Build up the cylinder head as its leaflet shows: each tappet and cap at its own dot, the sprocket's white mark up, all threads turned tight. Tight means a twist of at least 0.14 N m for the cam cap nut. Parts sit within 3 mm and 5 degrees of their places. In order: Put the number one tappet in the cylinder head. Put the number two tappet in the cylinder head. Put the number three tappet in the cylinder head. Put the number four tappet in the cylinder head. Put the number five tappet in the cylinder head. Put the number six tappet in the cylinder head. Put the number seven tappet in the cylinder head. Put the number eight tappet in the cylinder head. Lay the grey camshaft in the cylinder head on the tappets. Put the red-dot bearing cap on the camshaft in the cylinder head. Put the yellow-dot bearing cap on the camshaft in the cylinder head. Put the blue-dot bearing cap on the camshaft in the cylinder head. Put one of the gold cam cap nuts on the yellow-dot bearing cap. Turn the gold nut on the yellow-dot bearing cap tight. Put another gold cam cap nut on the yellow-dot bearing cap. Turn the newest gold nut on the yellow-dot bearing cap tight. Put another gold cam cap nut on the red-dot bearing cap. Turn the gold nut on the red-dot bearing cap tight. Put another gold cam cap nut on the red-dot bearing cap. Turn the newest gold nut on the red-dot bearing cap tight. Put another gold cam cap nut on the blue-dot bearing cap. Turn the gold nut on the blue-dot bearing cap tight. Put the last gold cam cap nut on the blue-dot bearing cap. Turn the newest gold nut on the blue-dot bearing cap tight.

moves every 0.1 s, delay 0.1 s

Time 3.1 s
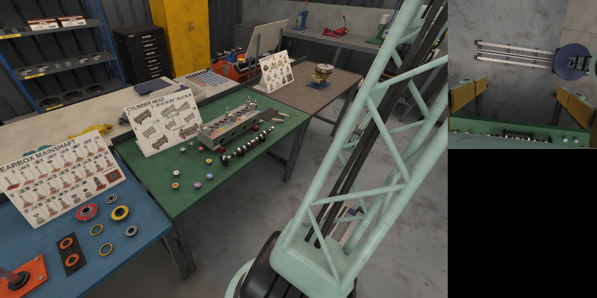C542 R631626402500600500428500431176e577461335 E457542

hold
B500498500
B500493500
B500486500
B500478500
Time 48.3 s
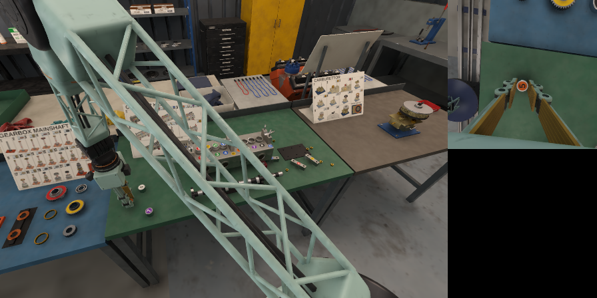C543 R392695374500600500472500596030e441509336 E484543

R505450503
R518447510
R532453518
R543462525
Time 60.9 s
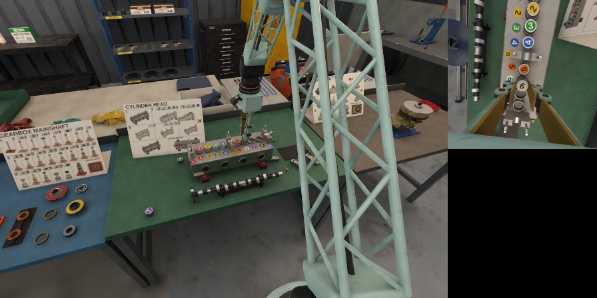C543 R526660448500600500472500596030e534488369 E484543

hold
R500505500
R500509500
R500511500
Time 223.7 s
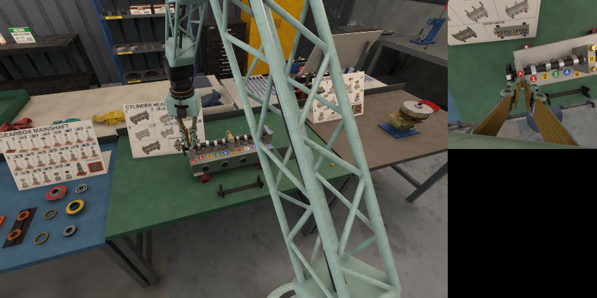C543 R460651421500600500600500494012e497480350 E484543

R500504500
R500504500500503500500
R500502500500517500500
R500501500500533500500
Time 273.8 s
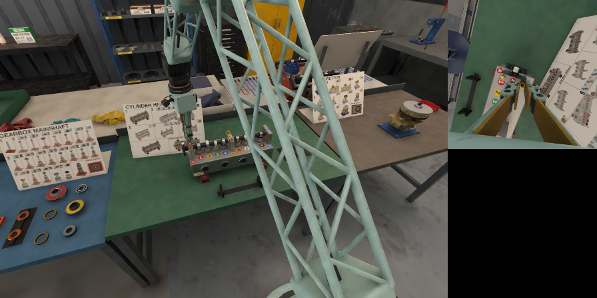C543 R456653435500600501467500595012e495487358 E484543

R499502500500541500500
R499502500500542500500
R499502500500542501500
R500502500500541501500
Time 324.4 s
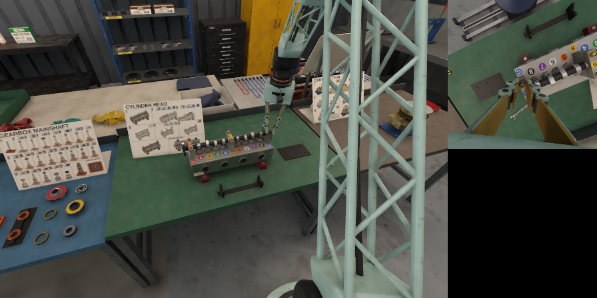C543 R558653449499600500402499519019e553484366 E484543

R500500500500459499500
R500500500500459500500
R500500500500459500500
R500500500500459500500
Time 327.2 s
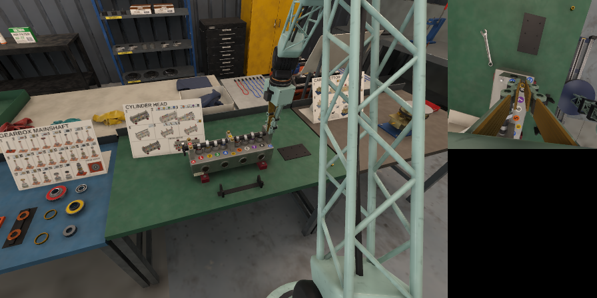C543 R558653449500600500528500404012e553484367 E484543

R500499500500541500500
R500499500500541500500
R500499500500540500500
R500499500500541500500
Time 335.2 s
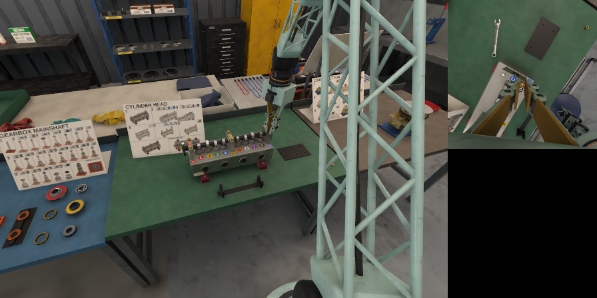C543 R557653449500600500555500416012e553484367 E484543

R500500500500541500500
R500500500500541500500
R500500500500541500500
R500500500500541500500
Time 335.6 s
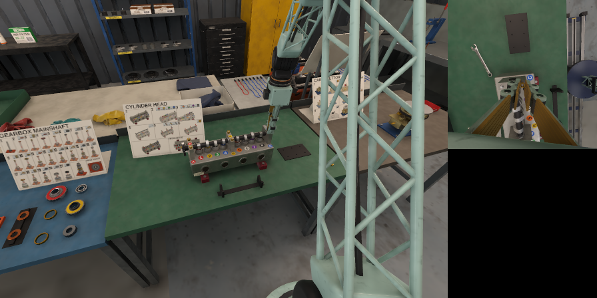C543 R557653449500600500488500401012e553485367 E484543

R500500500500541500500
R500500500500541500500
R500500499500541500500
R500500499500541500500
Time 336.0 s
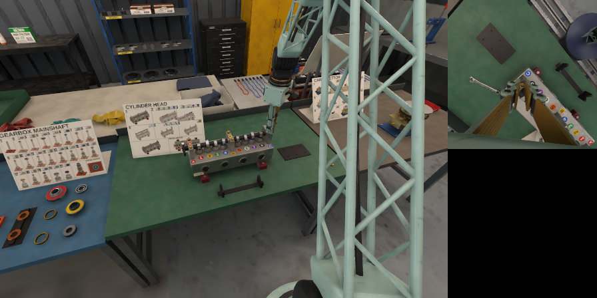C543 R557653450500600500432500426012e553485367 E484543

R500500499500541500500
R500500499500541500500
R500500499500541500500
R500500499500541500500
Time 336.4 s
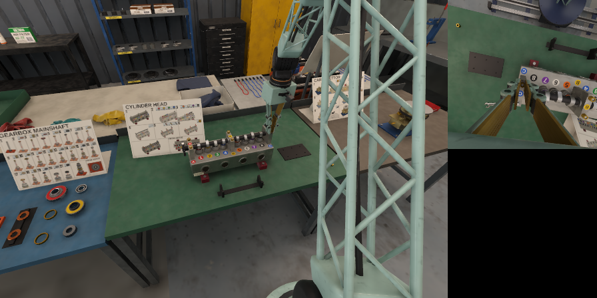C543 R558653450500600500404500472012e553484367 E484543

R500500499500541500500
R500500499499541500500
R500500499499541500500
R499500499500541500500
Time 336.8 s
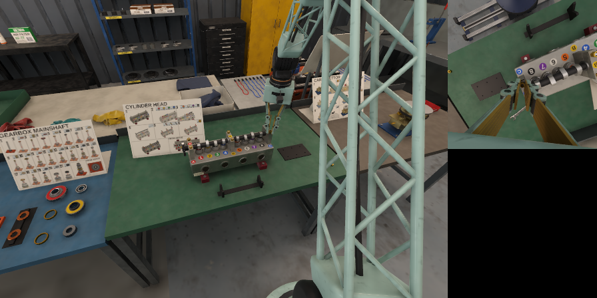C543 R558653450500600500406500533012e553485367 E484543

R499500499500541500500
R499500499500541500500
R499500499500541500500
R499500499500541501500
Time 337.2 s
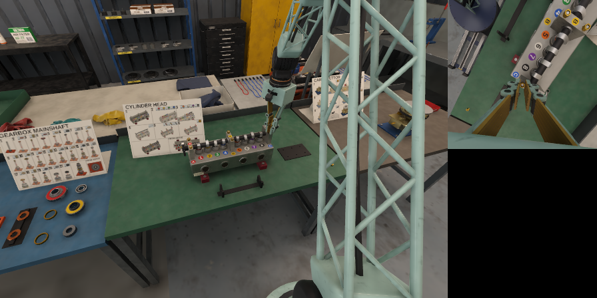C543 R558653450501600500449500586012e553484367 E484543

R499500499500541501500
R499500500500541501500
R499500500500541500500
R499500500500541500500
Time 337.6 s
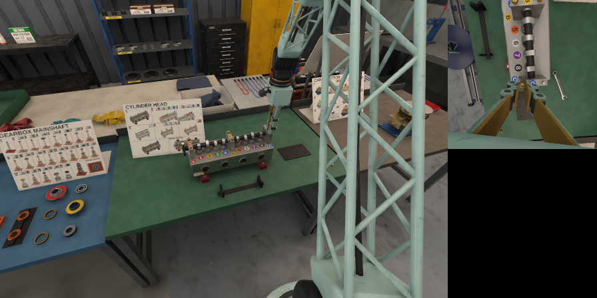C543 R558653449500600500501500600012e553485367 E484543

R499500500500541501500
R499500500500541501500
R499500500500541500500
R499500500500541500500
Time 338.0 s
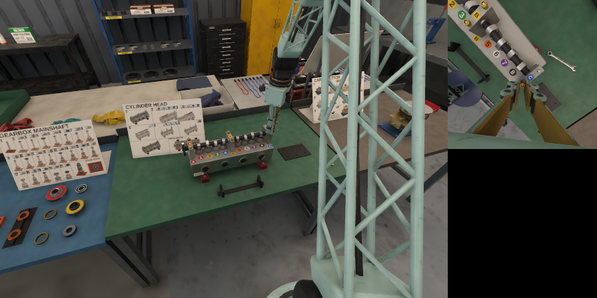C543 R558653449500600500560500580012e553485367 E484543

R499500500500541500500
R499500500500530500500
R499500500501513500500
R499500500501503500500
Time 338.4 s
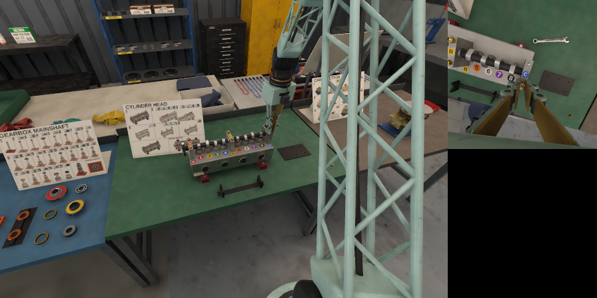C543 R558653449500600500591500541012e553485367 E484543

hold
R500500500500500500500
hold
hold
hold
hold
R500500500500500500510
R500500500500500500507
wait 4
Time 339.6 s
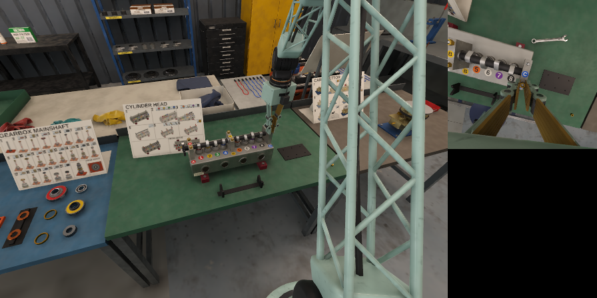C543 R558653449500600500591500540012e553484367 E484543

hold
hold
R500500500500493500500
R500500500500479500500
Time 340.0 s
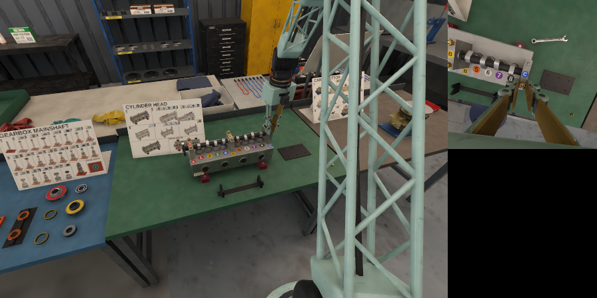C543 R558653449500600500591500540019e553484367 E484543

R499500501500468500500
R499500501500463500500
R500500500500461500500
R501500500500460500500
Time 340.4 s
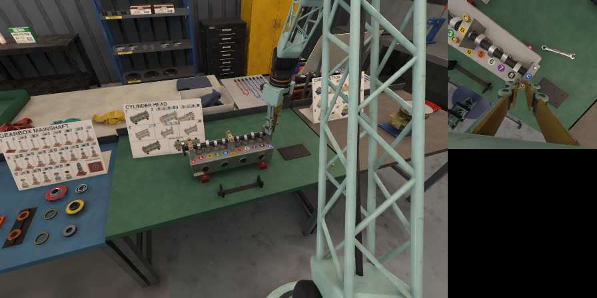C543 R557653449500600500567499574019e553484367 E484543

R500499500500459500500
R500500500499458500500
R500500500499458500500
R500500500500459500500
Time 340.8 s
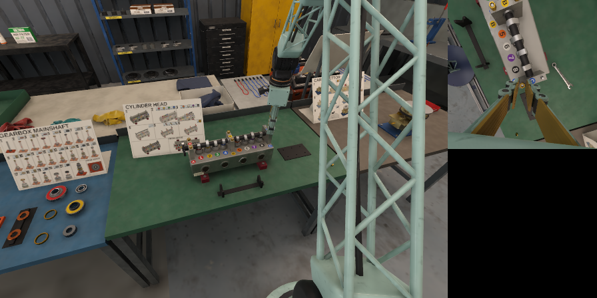C543 R558653449500600500512500599019e553484367 E484543

R500500500500459500500
R500500500500459500500
R500501500500459500500
R500500499500459500500
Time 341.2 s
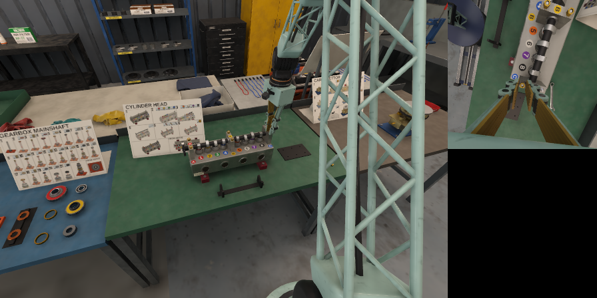C543 R558654449500600500445500583019e553485367 E484543

R500499500500459500500
R500500501500459500500
R500500500500459500500
R500500500500459500500
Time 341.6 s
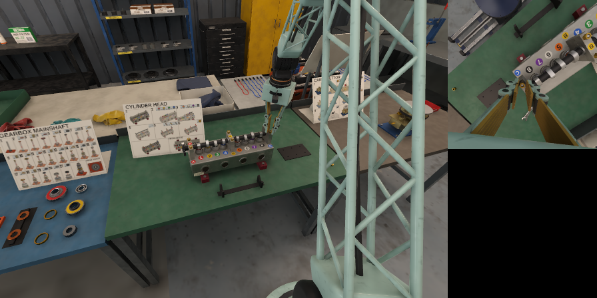C543 R558653449500600500409500542019e553485367 E484543

R500500500500459500500
R500500500500459500500
R500500500500459500500
R500500500500459500500
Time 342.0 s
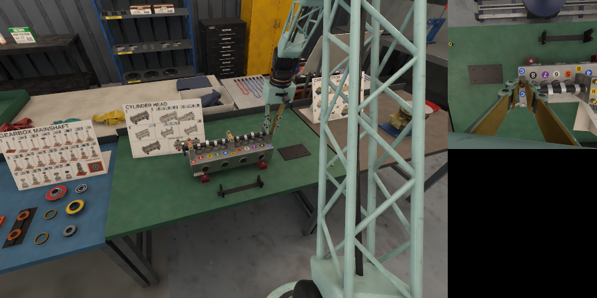C543 R558653449500600500403500474019e553485367 E484543

R500500500500459500500
R500500500500459500500
R500500500500459500500
R500500500500459500500
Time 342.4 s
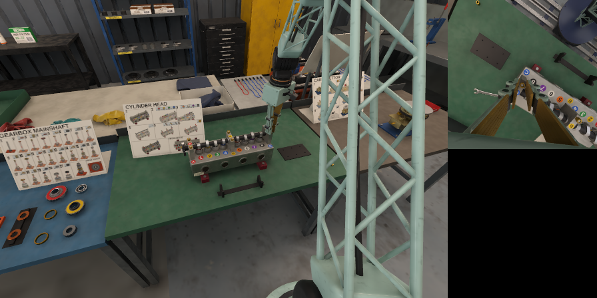C543 R558653449500600500431500428019e553485367 E484543

R500500500500459500500
R500500500500459500500
R500500500500459500500
R500500500500459500500
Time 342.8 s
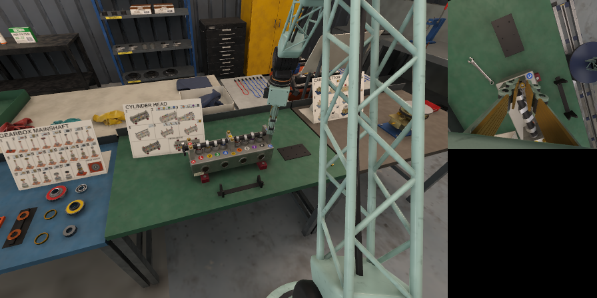C543 R558653449500600500494500400019e553485367 E484543

R500500500500459500500
R500500500500459500500
R500500500500459500500
R500500500500459500500
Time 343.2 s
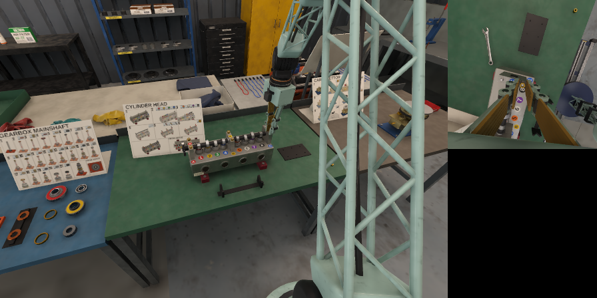C543 R558653449500600500553500415019e553485367 E484543

R500500500500466500481
R500500500500483500500
hold
hold
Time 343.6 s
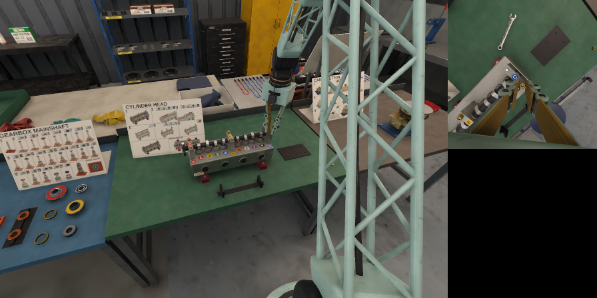C543 R558653450500600500581500442019e553485367 E484543

hold
hold
R500500500501508500500
R500500500501524500500
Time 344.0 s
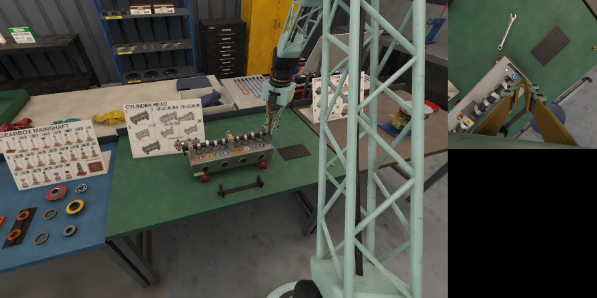C543 R558653449500600500581500442012e553485367 E484543

R500500500500537500500
R500500500499541500500
R500500500500541500500
R500500500500541500500
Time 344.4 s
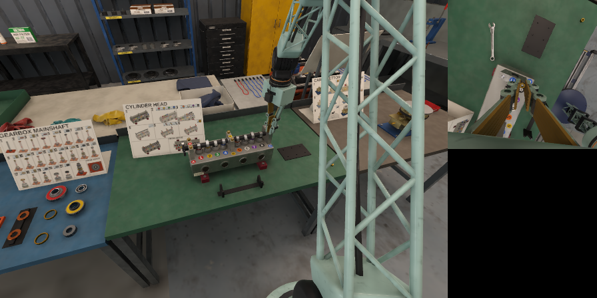C543 R558653449500600500538500408012e553485367 E484543

R500500500500541500500
R500500500500541500500
R500500500500541500500
R500500500500541500500
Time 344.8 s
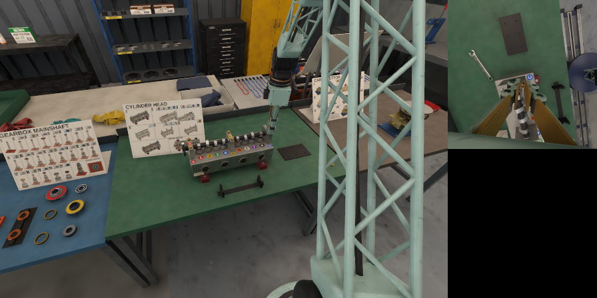C543 R558653449500600500485500401012e553485367 E484543

R500500500500541500500
R500500500500541500500
R500500500500541500500
R500500500500541500500
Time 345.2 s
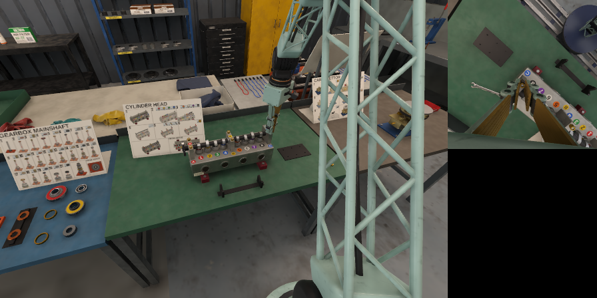C543 R558653449500600500430500428012e553485367 E484543

R500500500500541500500
R500500500500541500500
R500500500500541500500
R500500500500541500500
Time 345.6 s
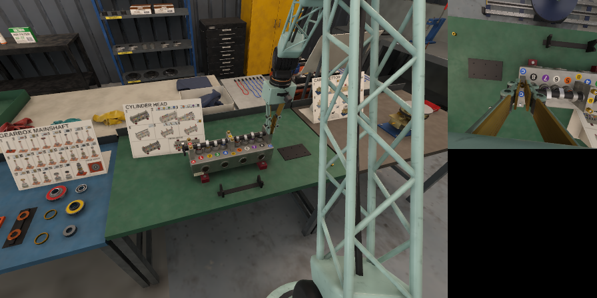C543 R558654449500600500400500491012e553485367 E484543

R500500500500541500500
R500500500500541500500
R500500500500541500500
R500500500500541500500
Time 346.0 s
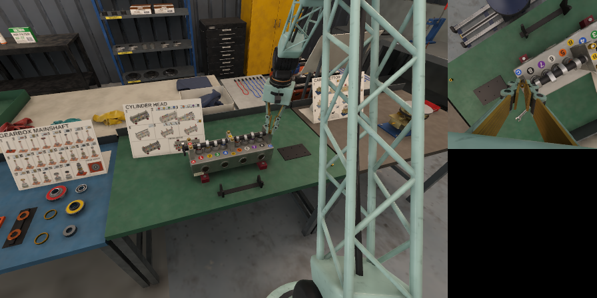C543 R558654449500600500414500551012e553485367 E484543

R500500500500540500500
R500500500500541500500
R500500500500541500500
R500500500500541500500
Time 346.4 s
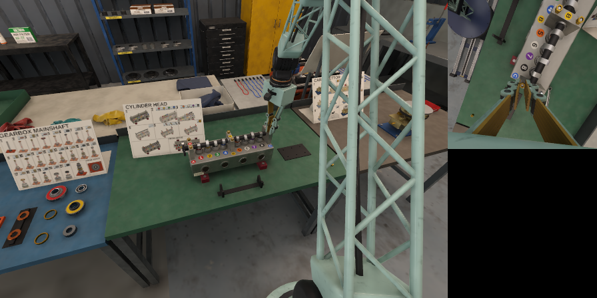C543 R558654449500600500459500591012e553485367 E484543

R500500500500541500500
R500500500500541500500
R500500500500541500500
R500500500500541500500
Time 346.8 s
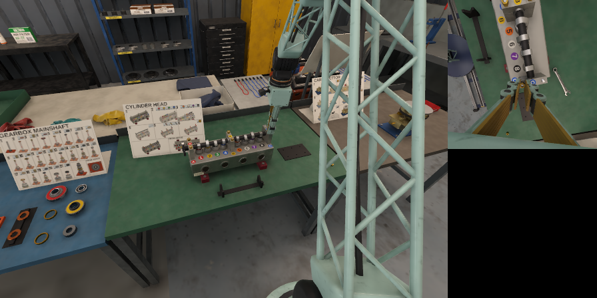C543 R558654449500600500512500599012e553485367 E484543

R500500500500541500500
R500500500500541500500
R500500500500541500500
R500500500500540500500
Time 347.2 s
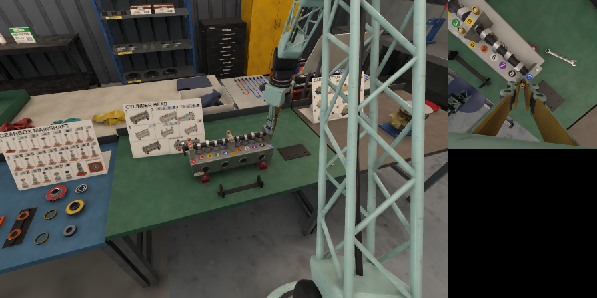C543 R558654449500600500573500568012e553485367 E484543

R500500500500527500500
R500500500500511500500
hold
hold
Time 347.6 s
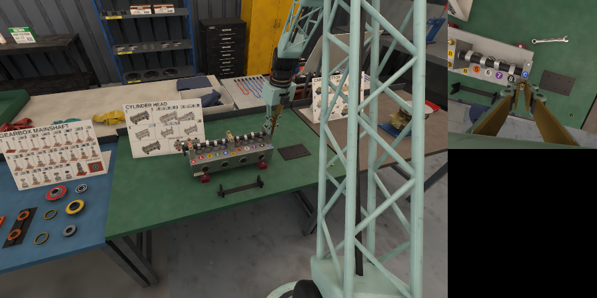C543 R558654449500600500591500541012e553485367 E484543

R500500500500499500510
R500500500500500500507
R500500500500500500500
hold
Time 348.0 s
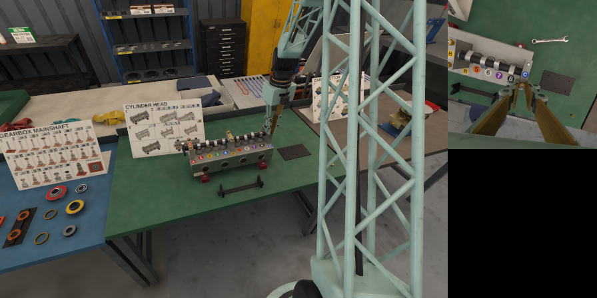C543 R558654449500600500591500541022e553485367 E484543

R500500500500499500500
R500500500500486500500
R500500500500469500500
R500500500500460500500
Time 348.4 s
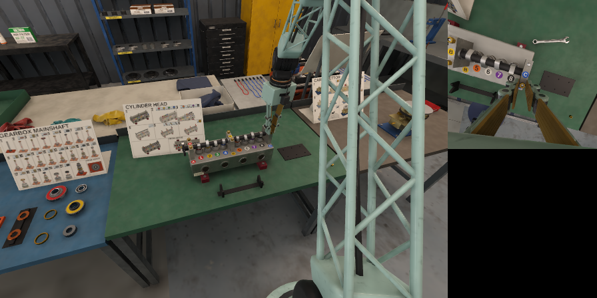C543 R558654449500600500584500554019e553485367 E484543

R500500500500459500500
R500500500500459500500
R500500500500459500500
R500500500500459500500
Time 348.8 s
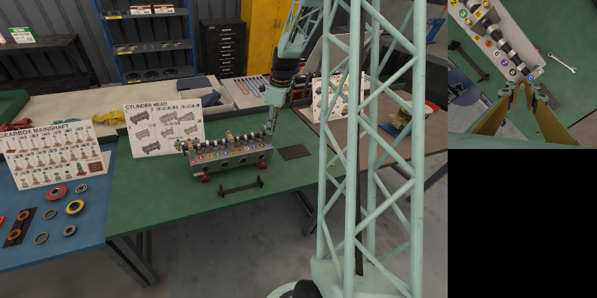C543 R558654449500600500537500593019e553485367 E484543

R500500500500459500500
R500500500500459500500
R500500500500459500500
R500500500500459500500
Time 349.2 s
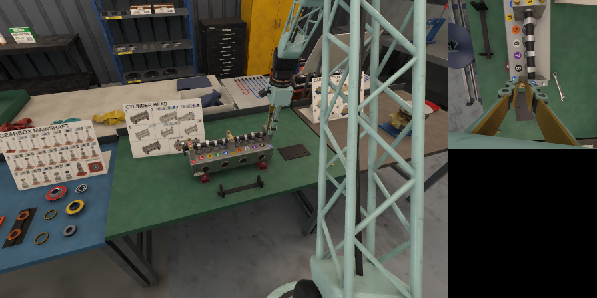C543 R558654449500600500484500599019e553485367 E484543

R500500500500459500500
R500500500500459500500
R500500500500459500500
R500500500500459500500
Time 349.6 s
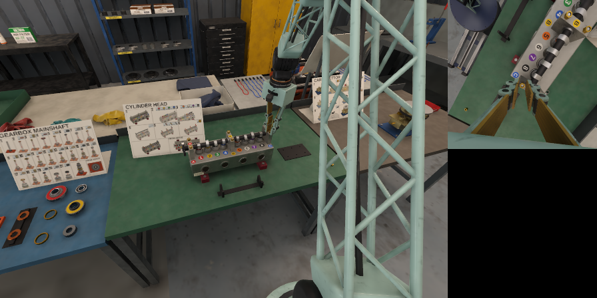C543 R558654449500600500424500565019e553485367 E484543

R500500500500459500500
R500500500500459500500
R500500500500459500500
R500500500500459500500
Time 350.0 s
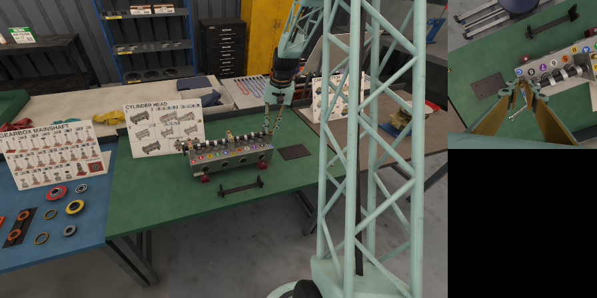C543 R558654449500600500400500508019e553485367 E484543

R500500500500458500500
R500500500500458500500
R500500500500459500500
R500500500500459500500
